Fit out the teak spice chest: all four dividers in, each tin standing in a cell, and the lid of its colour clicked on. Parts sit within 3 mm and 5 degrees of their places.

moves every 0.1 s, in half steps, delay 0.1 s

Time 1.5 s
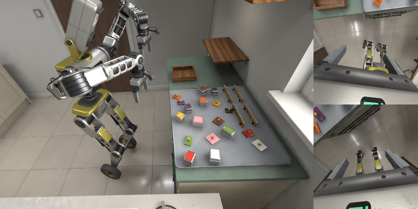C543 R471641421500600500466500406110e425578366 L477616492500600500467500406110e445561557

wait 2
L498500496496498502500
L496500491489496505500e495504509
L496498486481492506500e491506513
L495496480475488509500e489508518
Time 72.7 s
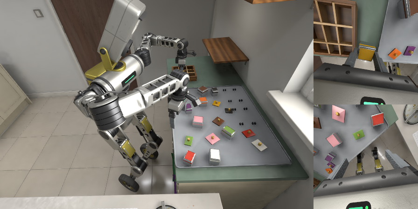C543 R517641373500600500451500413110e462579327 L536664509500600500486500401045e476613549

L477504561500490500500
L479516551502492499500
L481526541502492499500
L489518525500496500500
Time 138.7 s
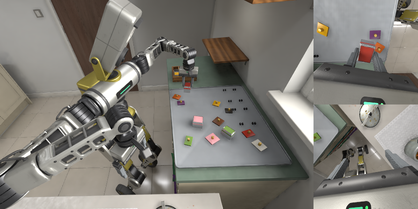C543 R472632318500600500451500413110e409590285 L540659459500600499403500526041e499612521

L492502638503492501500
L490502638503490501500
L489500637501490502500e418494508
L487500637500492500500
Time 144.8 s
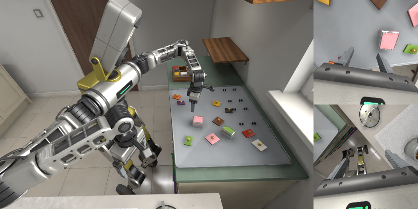C543 R472632318500600500451500413110e409588285 L546671418500600500462500407068e534609492

L508504435500484500500
L510506439498484501500
L506506451498486501500
L503502477
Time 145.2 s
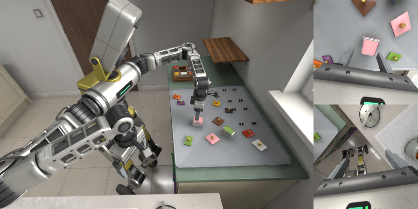C543 R472632318500600500451500413110e409588285 L548671404500600500474500403068e541608477

L502500495
hold
hold
L501520502499502498500
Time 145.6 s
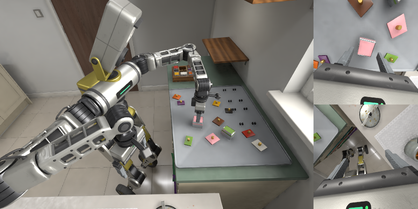C543 R472632318500600500451500413110e409589285 L548672402500600500476500403068e542608474

L503540503499504498500
L503546503
L502536499
L500520500
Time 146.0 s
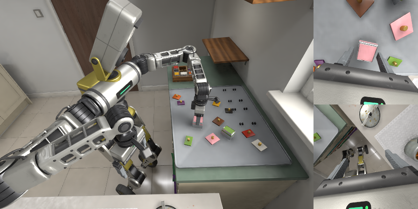C543 R472632318500600500451500413110e409589285 L549679403500600500474500403068e542611474

hold
hold
L500500500500500500460
L500500500500500500460
L500500500500500500460
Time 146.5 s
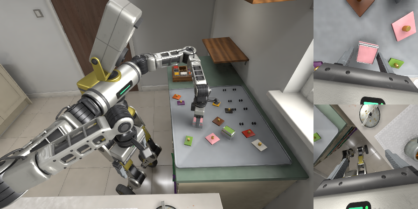C543 R472632318500600500451500413110e409589285 L548681403500600500474500403068e542612474

L500500500500500500490
L500500500500500500490
L500500500500500500490
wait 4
Re500500500 L500470500e499480503
L501438502
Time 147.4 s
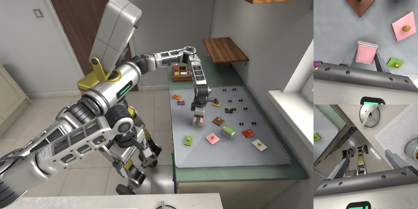C543 R472632318500600500451500413110e409589285 L548680403500600500474500403053e542612474

L499408513
L499400531500498500500
L499426547
L499462560500498500500
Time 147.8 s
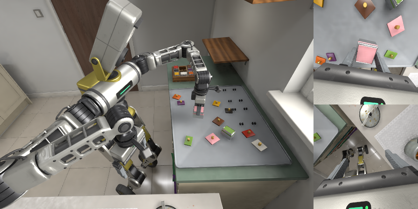C543 R472632318500600500451500413110e409589285 L549661407501600499475499403053e540605478

L498488569501496502500
L499496575
L500500597500496500500
L499500619502494499500
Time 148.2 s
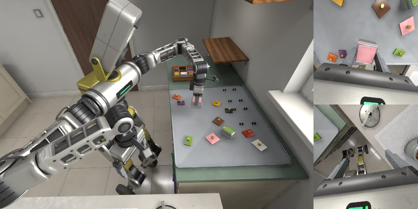C543 R472632318500600500451500413110e409589285 L548659423500600499477499403053e534605491

L496500631502494499500
L496500633500494500500
L497500635501494502500
L497500635
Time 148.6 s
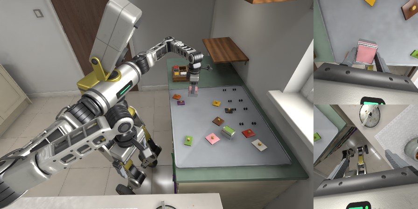C543 R472632318500600500451500413110e409589285 L547659447501600499481499402053e515610512

L499500634503496501500e399528548
L499500634502494499500
L498500632500492500500
L497500635
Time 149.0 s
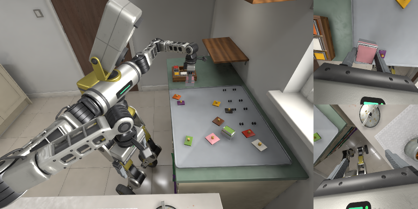C543 R472632318500600500451500413110e409588285 L547659476500600499484499401053e493615524

L499500634503494501500e433518513
L497500635503494501500e449502508
L499500634502494499500e457486506
L499498634502494499500e467488504
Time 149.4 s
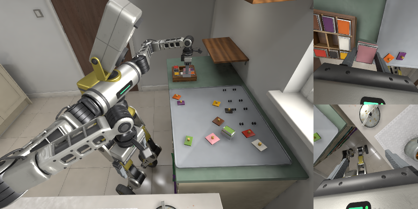C543 R472632318500600500451500413110e409589285 L546659508500600499489499401053e479618527

L500498632502494499500e487494501
L499500625502494499500e498494501
L501500600502496499500e509496500
L501502576
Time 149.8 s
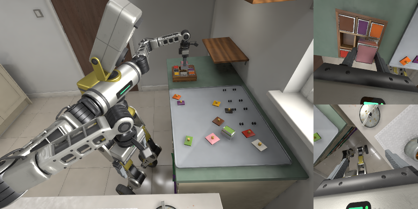C543 R472632318500600500451500413110e409589285 L545659535500600499494499400053e474616527

L504510566502498499500
L502524567502496499500
L501540550
L502546528
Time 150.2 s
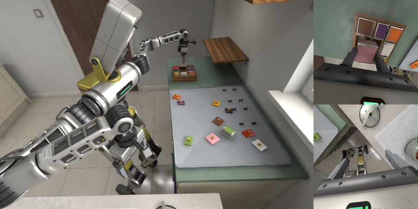C543 R472632318500600500451500413110e409589285 L545663550500600500496500400053e476615527

L502530510500500500500
L501510502
hold
hold
L497506499
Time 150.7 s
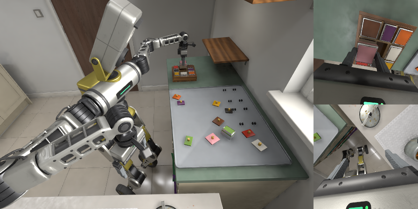C543 R472632318500600500451500413110e409589285 L545668552500600500496500400053e477616527

L497512497
L497516499
L500516500
L500512500
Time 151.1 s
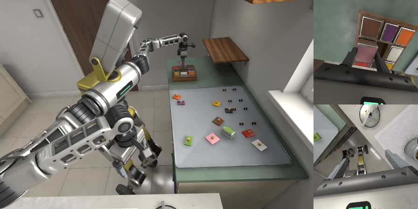C543 R472632318500600500451500413110e409589285 L544670551500600500496500400053e477616527

hold
L500500500502498499500
L500498500
L500498500501500502500
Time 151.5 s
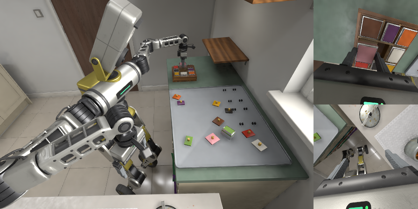C543 R472632318500600500451500413110e409589285 L544672551500600500496500400053e476617527

hold
hold
L500512500
L500524500
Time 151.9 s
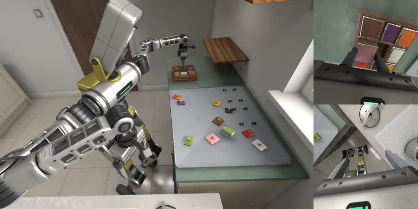C543 R472632318500600500451500413110e409589285 L544672551500600500496500400053e477616527

L500530500
L500528500
L500520500
L500512500
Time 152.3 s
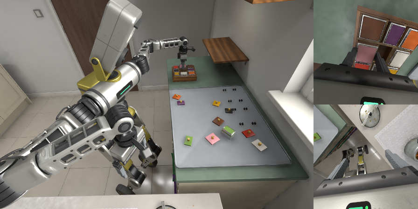C543 R472632318500600500451500413110e409589285 L544677552499600500496500400053e477617527

hold
L500504500
hold
hold
L500504500500500500515
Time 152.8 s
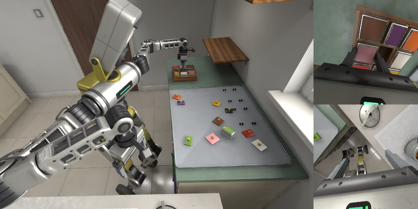C543 R472632318500600500451500413110e409589285 L545679551500600500496500400053e477617527

L500504500500500500505
hold
hold
L498488501
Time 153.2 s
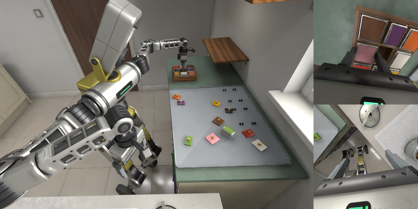C543 R472632318500600500451500413110e409589285 L545679551500600500496500400058e477618527

L500460500e496500500
L505446478500504500500
L513454441500508500500
L521472405500514500496
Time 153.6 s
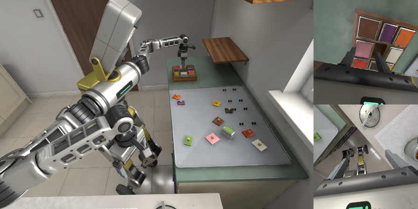C543 R472632318500600500451500413110e409589285 L545671548500600500494500400058e476617527

L528488382500518500500
L529496370500520500500
L530500368500520500500e533498496
L530500368498518501496e545502493
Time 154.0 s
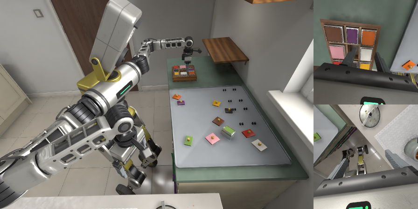C543 R472632318500600500451500413110e409589285 L550668526500600501483501401054e478616527

L532500367498518501500e557500490
L530500368498520501500
L530502368498520501500
L530500368498520501500
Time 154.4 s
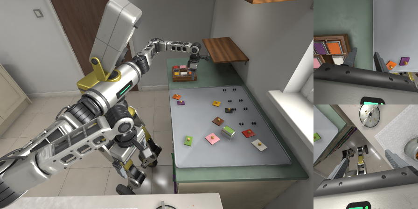C543 R472632318500600500451500413110e409589285 L558668495500600501468501405050e490615525

L530500368500520500500
L530500368499520498496
L530500368497518499500
L529500370498518501500
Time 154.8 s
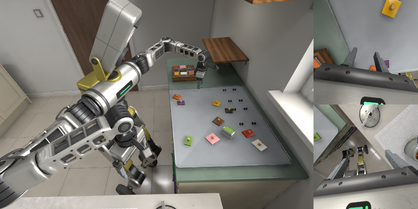C543 R472632318500600500451500413110e409588285 L564669470500600501456501410050e509612517

L529500370500520500500
L531500370499520498500e582482410
L530500368499520498500
L531498370499520498500
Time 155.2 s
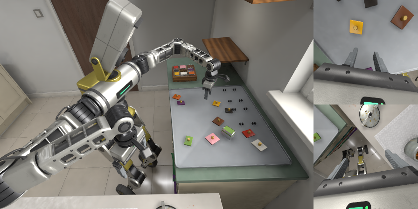C543 R472632318500600500451500413110e409588285 L571669438500600501442501419046e528608500

L529500369498520501500
L530500368498518501497
L530500368499518498500
L529498370499520498500e526500372
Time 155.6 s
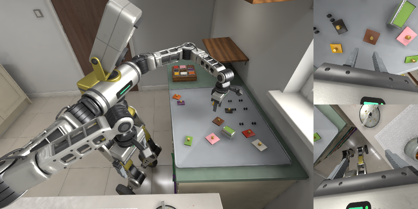C543 R472632318500600500451500413110e409588285 L578669410499600500431500427043e541607476

L529500375499520498500e514498366
L528502391499516498500
L520506418499512498500
L514506452499508498500
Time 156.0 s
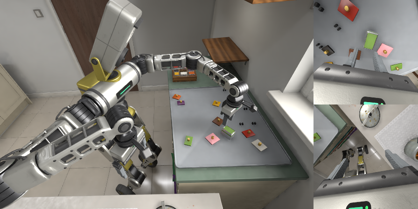C543 R472632318500600500451500413110e409589285 L583669385500600500422500437043e545608448

L507502481
hold
L503500501
hold
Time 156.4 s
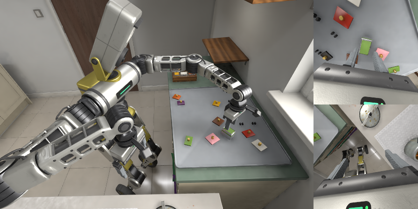C543 R472632318500600500451500413110e409589285 L584669381500600500421500439043e544609440

hold
L501518502
L503536503498502501500
L503542503
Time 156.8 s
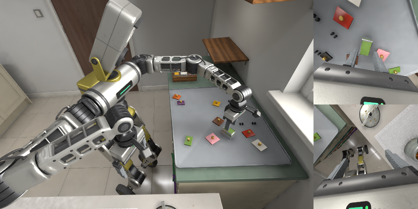C543 R472632318500600500451500413110e409589285 L585671381500600500421500439043e544610440

L503532501500500500500
L499518498
hold
hold
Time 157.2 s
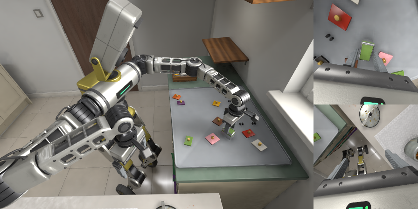C543 R472632318500600500451500413110e409589285 L585678381500600500420500439043e544613440

L501500502500500500494
hold
hold
L500500500500500500496
hold
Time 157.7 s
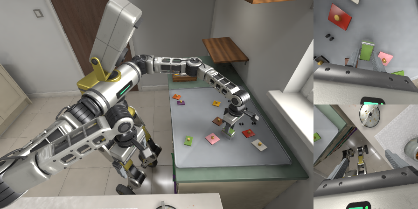C543 R472632318500600500451500413110e409589285 L585678381500600500420500440037e544613440

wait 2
L500502500
L500504500500500500494
L500504500
hold
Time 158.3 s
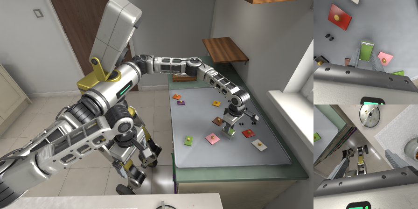C543 R472632318500600500451500413110e409589285 L585678381500600500420500440032e544613440

hold
L500472500500500500494
L499438503
L495402518500496500500e503450527
L490394537501494502500e501440546
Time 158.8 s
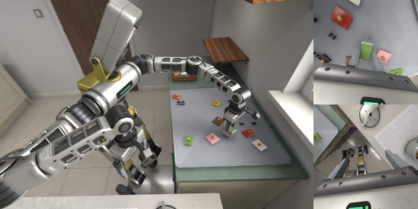C543 R472632318500600500451500413110e409589285 L585672381500600500420500440032e544611441

L487424554500492500500
L483466565501490502500
L481490574501488502500
L479496584500486500500
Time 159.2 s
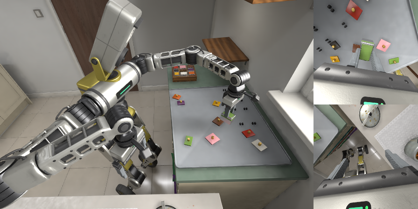C543 R472632318500600500451500413110e409589285 L583657390501600500423500436032e544602453

L473500606500484500500
L467500627501480502500
L466500638501478502500
L465500641501478502500
